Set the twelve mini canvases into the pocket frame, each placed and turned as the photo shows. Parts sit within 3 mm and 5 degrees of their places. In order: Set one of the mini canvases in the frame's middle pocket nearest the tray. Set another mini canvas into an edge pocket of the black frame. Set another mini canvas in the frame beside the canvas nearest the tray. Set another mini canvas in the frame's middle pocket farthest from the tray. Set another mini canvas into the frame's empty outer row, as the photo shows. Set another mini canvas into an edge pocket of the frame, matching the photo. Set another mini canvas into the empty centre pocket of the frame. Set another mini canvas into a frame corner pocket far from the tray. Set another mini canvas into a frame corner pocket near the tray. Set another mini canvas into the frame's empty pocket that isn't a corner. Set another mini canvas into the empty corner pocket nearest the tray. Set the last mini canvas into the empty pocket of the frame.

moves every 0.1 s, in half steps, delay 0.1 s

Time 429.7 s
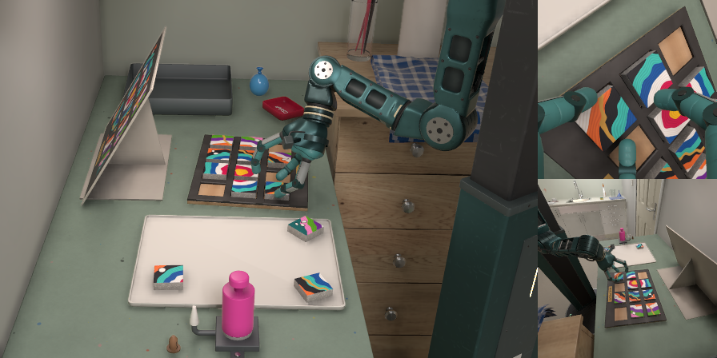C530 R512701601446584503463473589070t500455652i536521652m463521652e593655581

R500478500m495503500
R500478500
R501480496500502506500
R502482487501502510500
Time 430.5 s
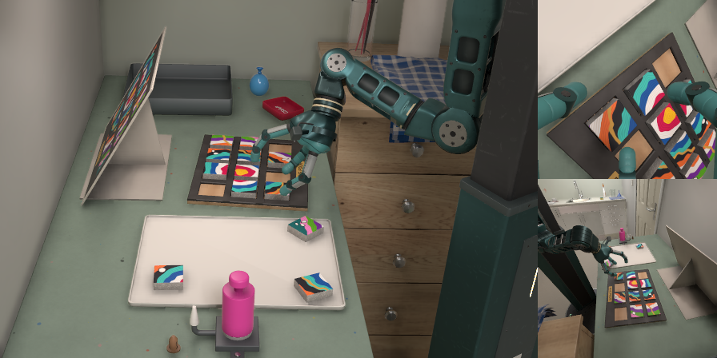C530 R514693594441581501464473589086t500448653i544526652m455526653e598655578

R525488381467490477500
R526494376465490469500
R525498374464488461500
R525500374468488453500
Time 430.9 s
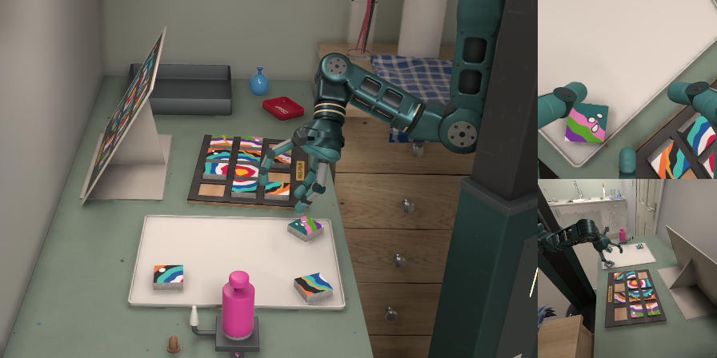C530 R519691570454587481457497590086t500448653i544526652m455526653e600655578

R523504375472488444500
R521508376478488438500
R520512378481488441500
R521516382483490447500
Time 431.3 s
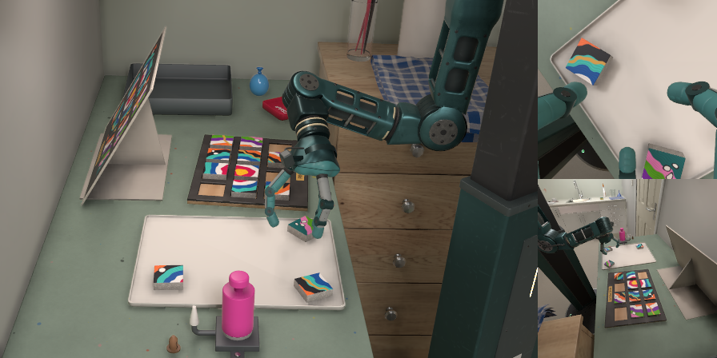C530 R526692541496592461456533583086t500448653i544526652m455526653e588655580

R520518399485492459500
R516520419485494471500
R511520448489498485500
R506518473493500492500
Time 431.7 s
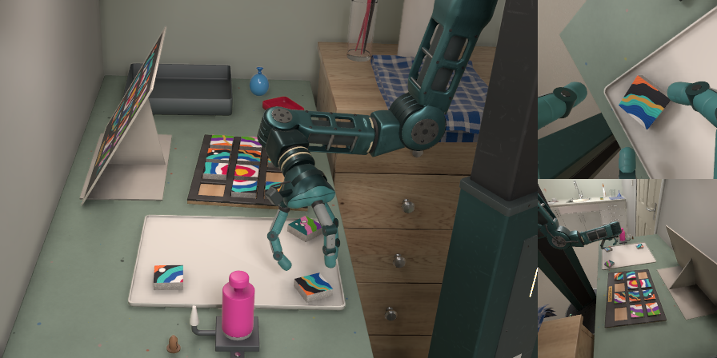C530 R531696521522585453463552577086t500448653i544526652m455526653e577654577

hold
R499504498
hold
R500500500
R500500500t500503500i498499500m502499500
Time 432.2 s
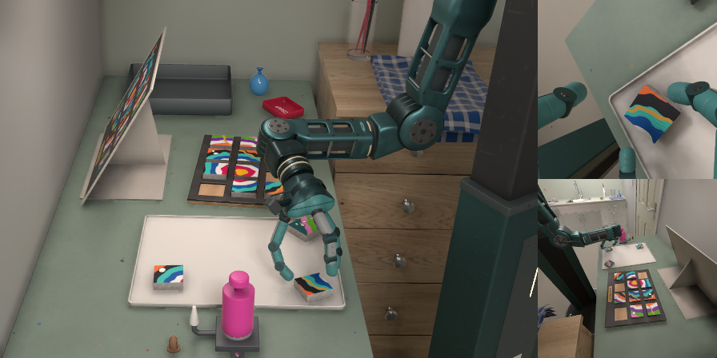C530 R532698519524584451464554576086t500448653i544526652m455526653e575653576

R500508500t500509500i493496500m507496500
R500518500t500512500i490494500m510494500
R499524498t500512500i490494500m510494500
R499524498499500503500t500512500i490494500m511494500
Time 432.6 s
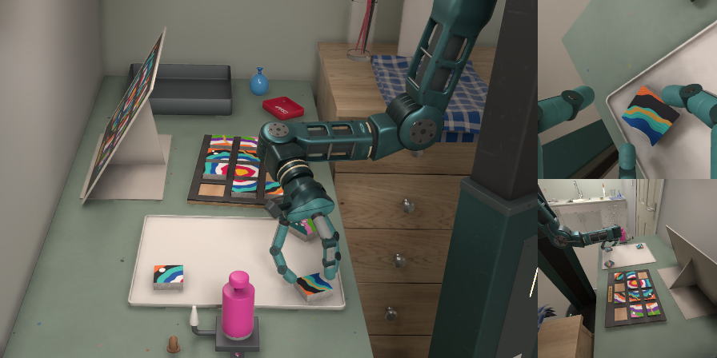C530 R532700519524584451464554576069t500458653i537522652m462522653e575653576

R500518500t500512500i490494500m511494500
R501510502t500501500i499499500m502499500
Rt500505498i494496498m506496498
R500502500t500506498i492495497m508495497
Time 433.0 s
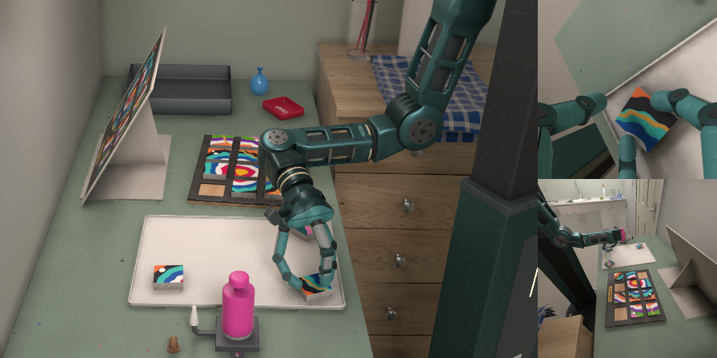C530 R531703519523584450464555576051t500468653i530517652m470517653e575653576

Ri492495498
Rm507496498
R500498500t500501500
R500496500
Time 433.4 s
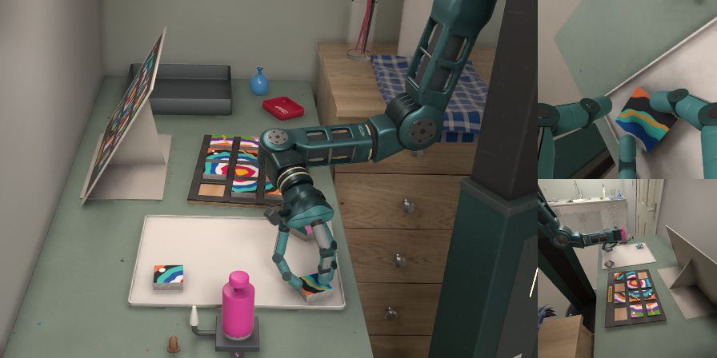C530 R531703519523584451464554576045t500474651i529517652m471517652e575653576

R502486499
R501476502499498503500
R493470517497488518500
R486472534493478536500
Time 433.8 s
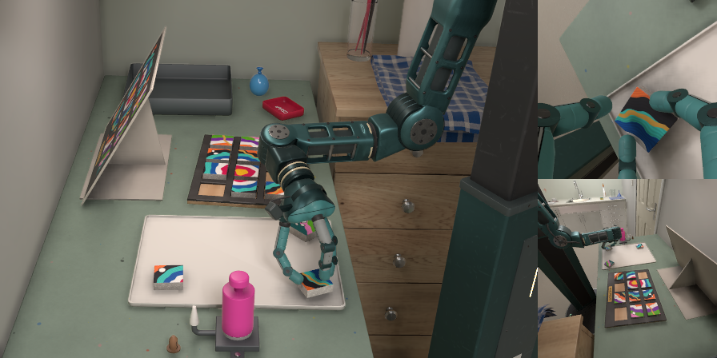C530 R531700519522584450462554575045t500474651i529517652m471517652e576653576

R482478548485476559500
R480484555481476578500
R479488559487476590500
R478490562498476593500
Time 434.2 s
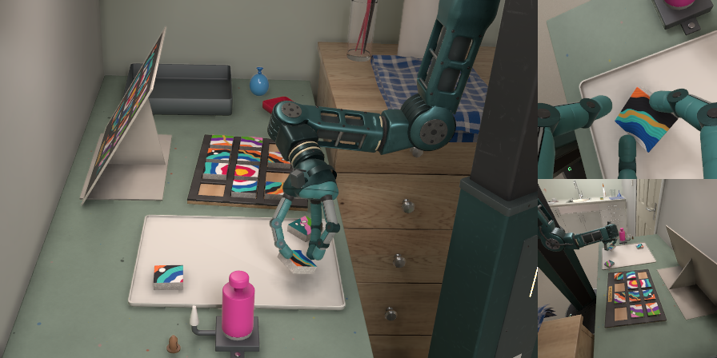C530 R526695529492582443429536561045t500474651i529517652m471517652e582655579

R477490566515474594500
R474492569531474591500
R474492576551474580500
R475492579566476569500
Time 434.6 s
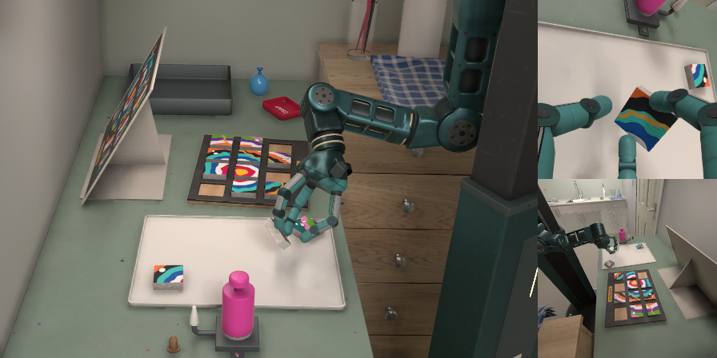C530 R520693543452571448414476546045t500474651i529517652m471517652e597655580

R474492582578476555500
R477494585587476542500
R477494587591476530500
R481496586595476520500
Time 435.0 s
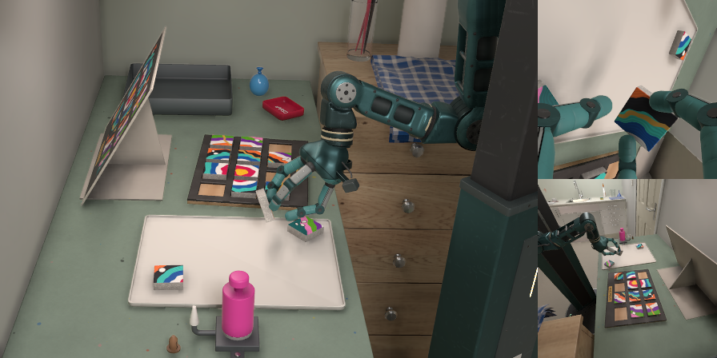C530 R515692561433571476427432504045t500474651i529517652m471517652e604655581

R484496587595478510500
R488498588597478501500
R492498587595476489500
R494500586593474475500
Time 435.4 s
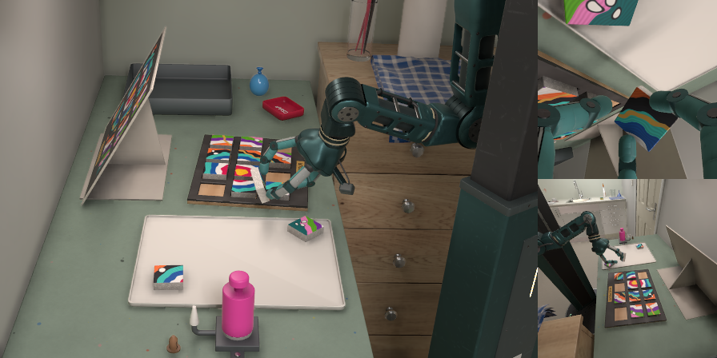C530 R513691580430571512435445448045t500474651i529517652m471517652e603655583

R495500583585474456500
R496502581574474441500
R499502576559474427500
R500504571545474418500
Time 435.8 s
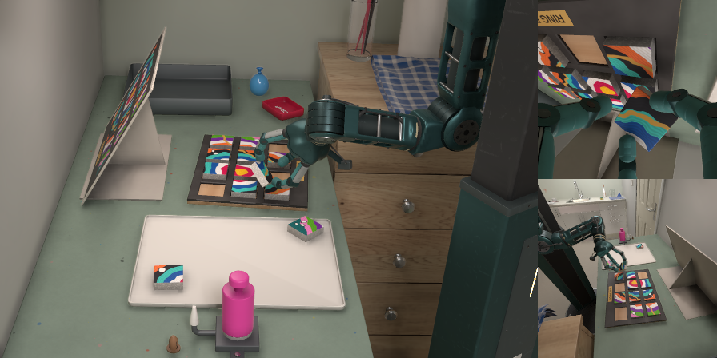C530 R513692599450576541440504420045t500474651i529517652m471517652e595655581

R498504568531474412500
R501508563518474412500
R502510558510472425500
R503512549507472443500
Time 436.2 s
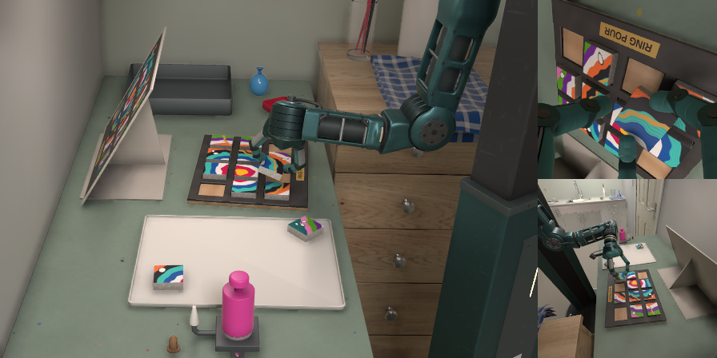C530 R514693613491585551473547416045t500474651i529517652m471517652e582654578

R505514534506478467500
R504514520505486484500
R502510508503492495500
R501504502
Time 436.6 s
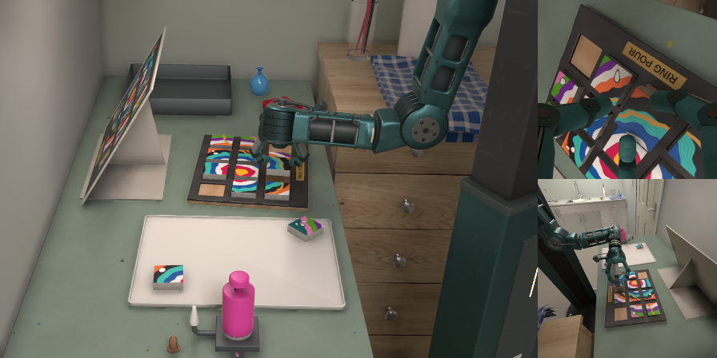C530 R515696619503584554496554416045t500474651i529517652m471517652e579654579

hold
hold
hold
hold
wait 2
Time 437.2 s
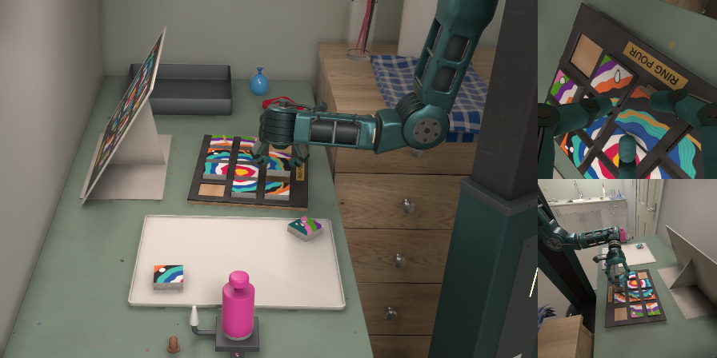C530 R515696619502584554497554416045t500474651i529517652m471517652e579654579

R500506500
R498512501496500501500
R499516503494500500500
R499516503494500500500
R501516502494500500500
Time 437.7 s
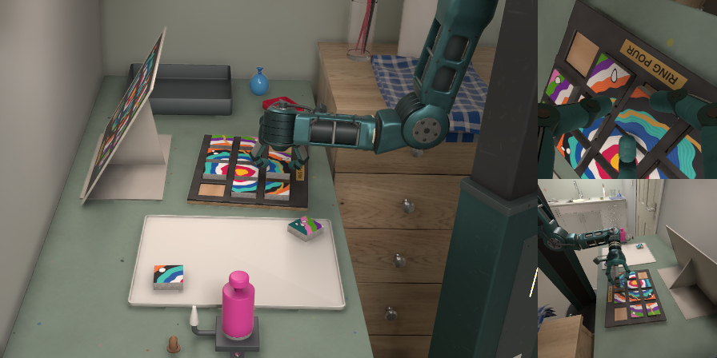C530 R515698620502585552497552415045t500474651i529517652m471517652e579654579

R501512502494502502500
R501510502
R500508500498500501500
R500506500
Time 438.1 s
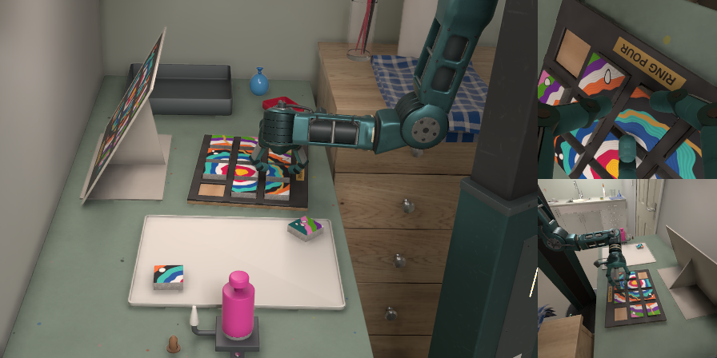C530 R515701620502587549496549413045t500474651i529517652m471517652e579654580

hold
hold
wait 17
Rt500497501i496498499m505497499
R500500500t500487502i505503500m496502500
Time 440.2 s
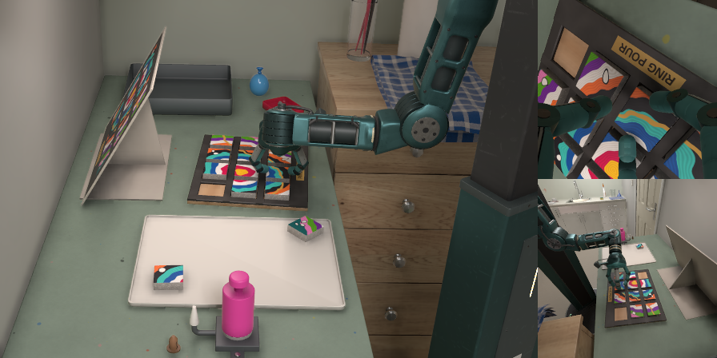C530 R515702620502587549496549413045t500474651i528516652m471517652e579654580

R500496500t500478501i513508500m487507500
R500492500t500478500i516509500m484509500
R500488500t500486500
R500484500
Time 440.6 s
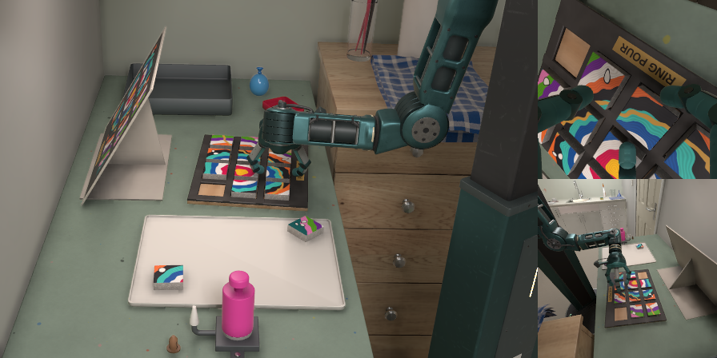C530 R515701620502587549496549413078t500452652i540523652m459523653e579654580

R500478500
R500476500t500499500
R496480495
R491484484497500503500
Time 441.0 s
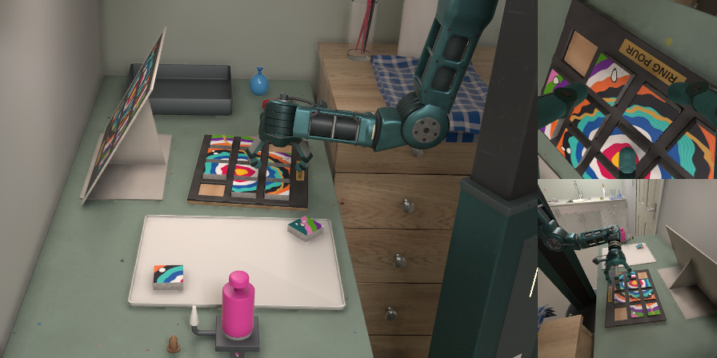C530 R515697620502587549496549413086t500449653i544526652m455526652e580654580

R479484460492502509500
R467484435490504514500
R452484408485506519500
R442486390480508523500
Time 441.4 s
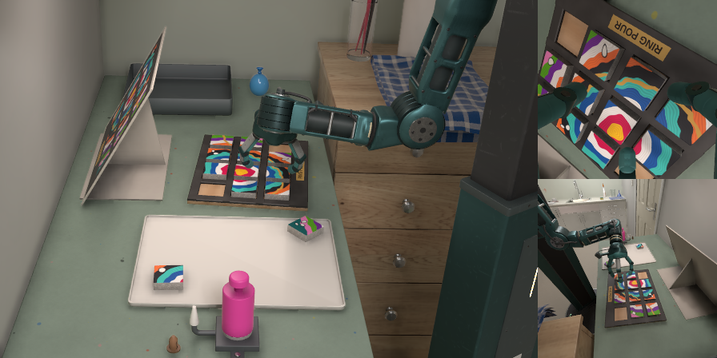C530 R510693610496590544491544410086t500448652i544526652m455526652e577654578

R436490380478506530500
R435494376475506535500
R435496376474506536500
R435498376472506532500
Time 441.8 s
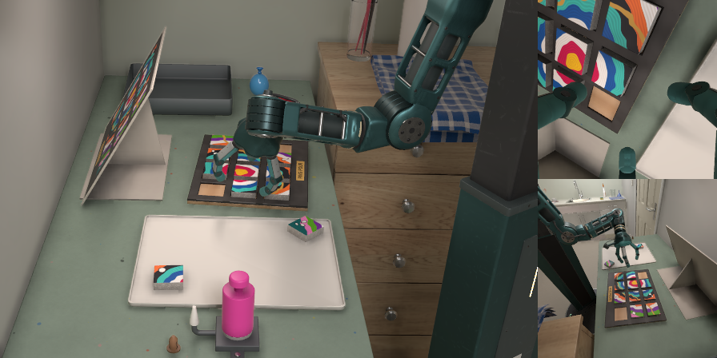C530 R498692588480592532481529406086t500448652i544526652m455526652e569651572

R435502374471506528500
R435504376471508522500
R433506376472508517500
R433508374473508513500
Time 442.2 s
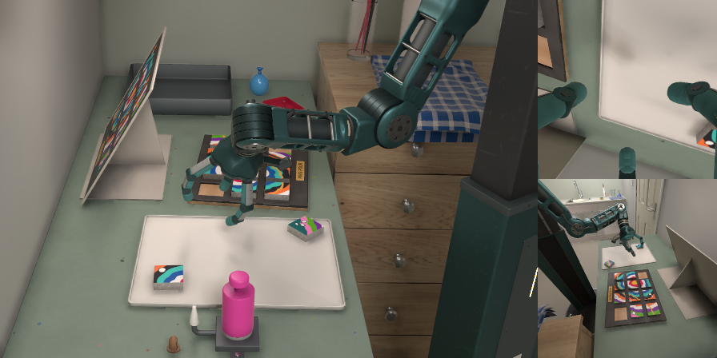C530 R483692558462591515471503404086t500448652i544526652m455526652e560647564

R434510378475506512500
R438512383475506514500
R448516401477506514500
R461516422481504512500
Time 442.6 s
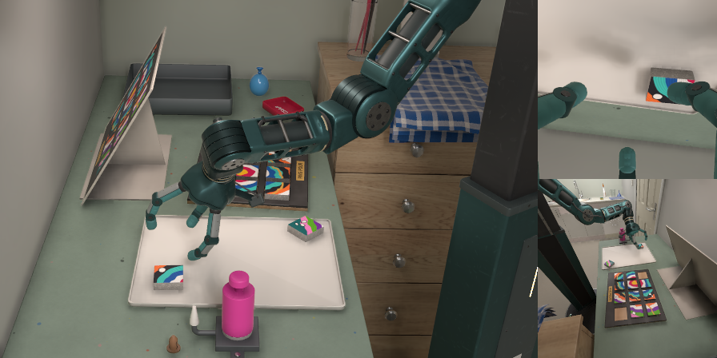C530 R470694533453589501467484407086t500448652i544526652m455526652e548636552

R473516450486502509500
R485514473
R493508490497500503500
hold
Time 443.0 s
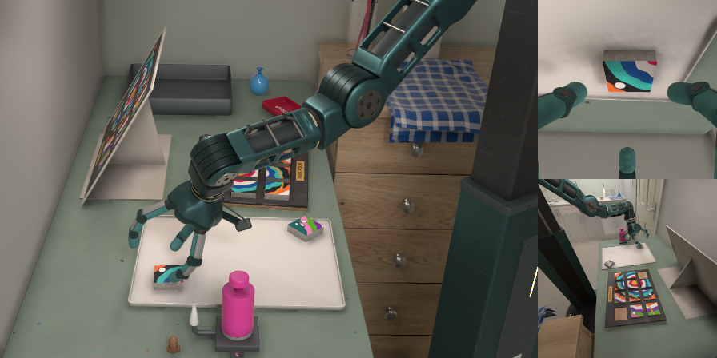C530 R465698523449586495466475409086t500448652i544526652m455526652e542629546

hold
hold
hold
R502510499t500503500i497499500m502499500
R502520499t500508500i493496500m507496500
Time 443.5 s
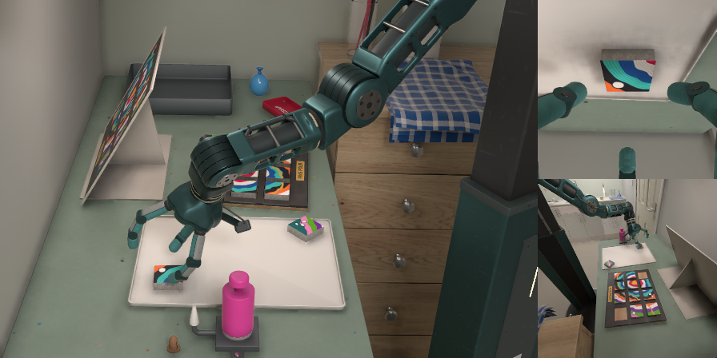C530 R464698523448586495466474409086t500448652i544526652m455526652e542629546

R502524499t500512500i490494500m510494500
R500522500t500512500i490494500m510494500
R500516500499500498500t500512500i490494500m510494500
R500510500t500512500i490494500m510494500
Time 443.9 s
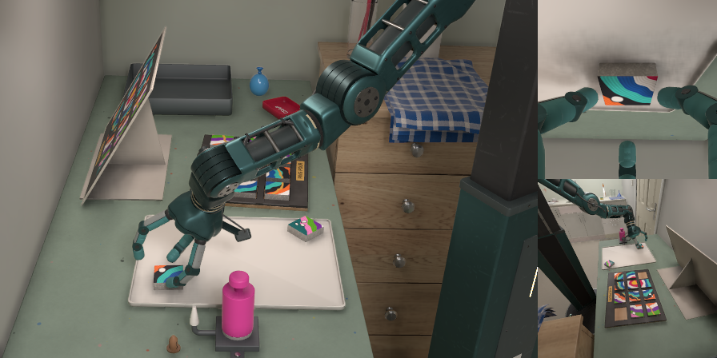C530 R465702523448586495466474409066t500459653i536521652m464521652e541627545

Rt500501500i496498500m504498500
Rt500504499i495497499m506497499
Rt500506498i492496498m507496498
hold
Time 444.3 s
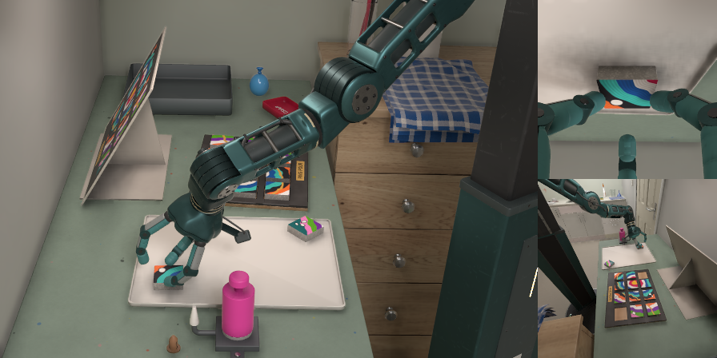C530 R465703523449586495466474409048t500468652i528516652m473516652e540626544

R501500502m504498499
R501496502
R500488500
R499478503501498502500
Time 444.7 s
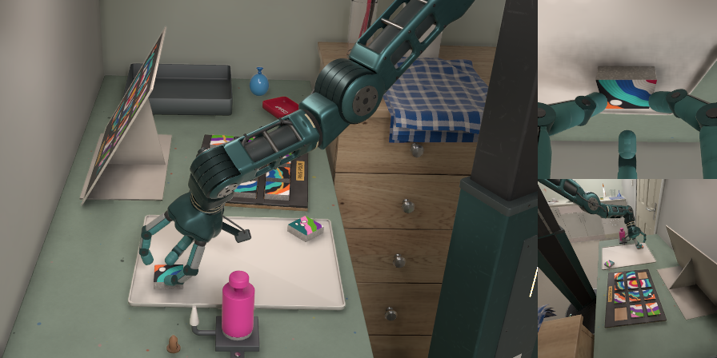C530 R465703523449586495466474409043t500469652i528516652m478513651e540626545

R504474518501490502500
R508476539499480504500
R514480565501468508500
R518482584504458511500
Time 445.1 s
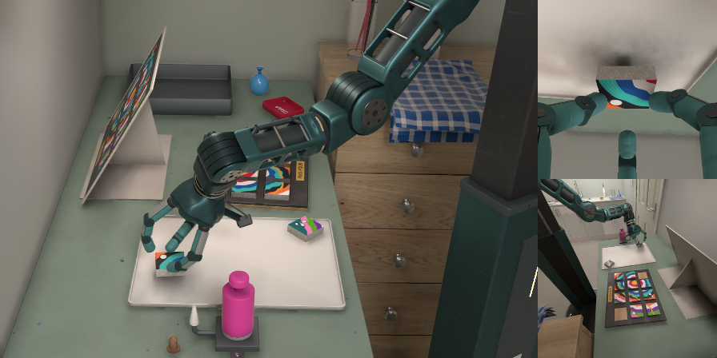C530 R465698528448585490476474407043t500469652i528516652m478513651e545634550

R522484602506450513500
R524484620511442513500
R525486633514436512500
R525488633517434507500
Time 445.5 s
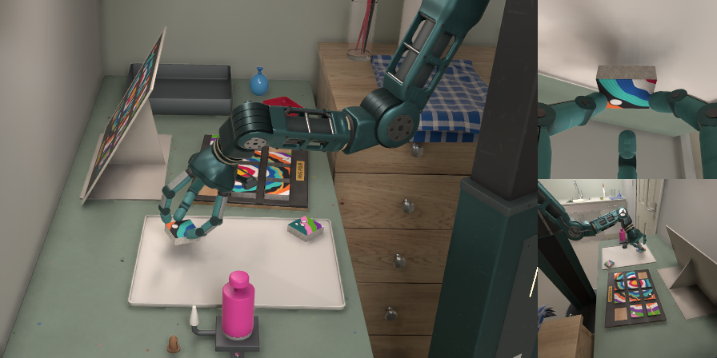C530 R470694550448582474514478403043t500469652i528516652m478513651e562648568

R525492626515434500500
R522496621515436493500
R520500615511438488500
R519504612506438486500
